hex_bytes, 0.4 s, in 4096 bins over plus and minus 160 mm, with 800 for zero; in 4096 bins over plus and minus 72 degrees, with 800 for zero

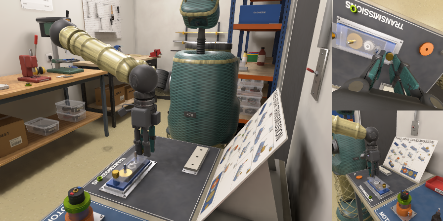R -66 361 669, 0 100 -1, 35 1 94, 21. Camera 429, 0 32 95, 100 -1 0

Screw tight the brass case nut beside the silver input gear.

7FE8048057FE7FF7B6B48
